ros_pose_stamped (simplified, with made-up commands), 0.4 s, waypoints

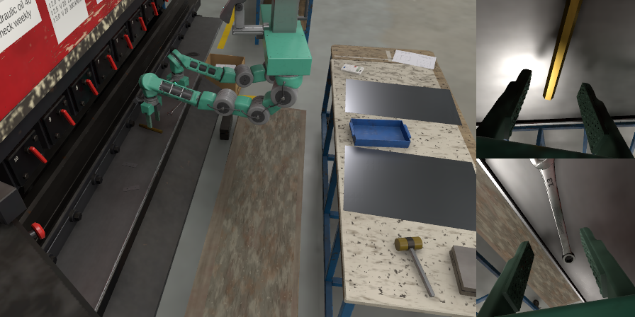R 532 -144 1014, 4 -1 -100, 91 -41 4, 58. L 638 89 1014, 4 -1 -100, -45 -89 -1, 58. Base. Camera 230 1793 2247, -1 -76 -65, -100 1 0
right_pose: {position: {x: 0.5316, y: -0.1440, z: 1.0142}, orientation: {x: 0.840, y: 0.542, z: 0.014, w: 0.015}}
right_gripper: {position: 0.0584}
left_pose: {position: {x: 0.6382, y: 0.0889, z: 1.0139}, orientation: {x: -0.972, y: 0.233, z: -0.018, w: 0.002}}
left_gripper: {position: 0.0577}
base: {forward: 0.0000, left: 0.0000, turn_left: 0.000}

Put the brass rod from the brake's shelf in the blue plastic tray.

right_pose: {position: {x: 0.5499, y: -0.1291, z: 0.9719}, orientation: {x: 0.841, y: 0.541, z: 0.000, w: -0.001}}
right_gripper: {position: 0.0277}
left_pose: {position: {x: 0.6610, y: 0.0797, z: 0.9731}, orientation: {x: -0.972, y: 0.233, z: 0.000, w: -0.001}}
left_gripper: {position: 0.0367}
base: {forward: 0.0000, left: 0.0001, turn_left: 0.000}
